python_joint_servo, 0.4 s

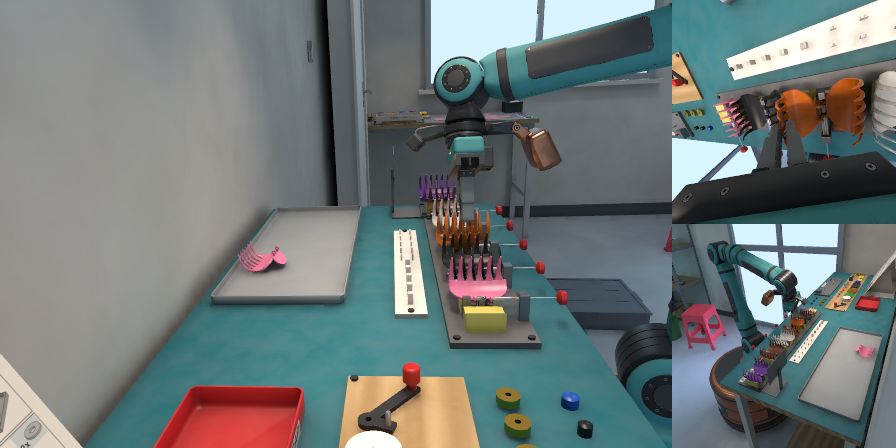R joints 41 -23 125 22 86 159, 362 -154 111, 16 36 -92, -37 -84 -39, 9. Camera 826 580 365, -29 -91 -29, -95 32 -5
arm.servo_j([0.722, -0.406, 2.180, 0.386, 1.497, 2.782])
arm.gripper.move(0.009)

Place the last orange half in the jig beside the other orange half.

arm.servo_j([0.726, -0.398, 2.220, 0.386, 1.455, 2.762])
arm.gripper.move(0.000)
